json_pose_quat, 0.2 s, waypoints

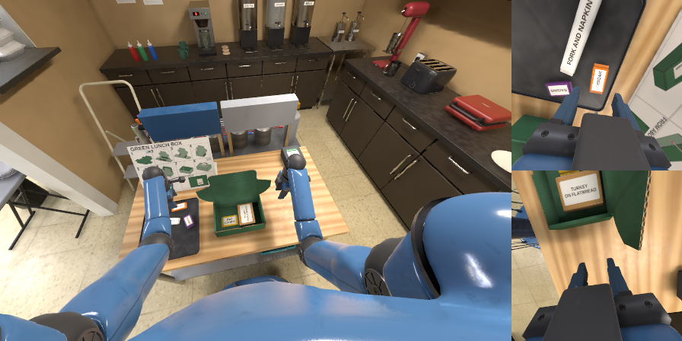R 498 -212 164, 1 17 -99, 100 -1 0, 38. L 595 325 98, 0 0 -100, 99 11 0, 61. Base. Camera 104 -14 896, 60 -12 -79, -19 -98 0
{"right": {"position": [0.498, -0.212, 0.164], "rotation": [0.059, -0.709, -0.700, -0.062], "gripper": 0.038}, "left": {"position": [0.595, 0.325, 0.098], "rotation": [0.000, 0.668, 0.744, -0.001], "gripper": 0.061}, "base": [0.000, 0.000, 0.000]}

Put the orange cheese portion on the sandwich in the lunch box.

{"right": {"position": [0.497, -0.212, 0.164]}, "left": {"position": [0.594, 0.325, 0.098], "rotation": [0.002, 0.667, 0.745, 0.000]}}
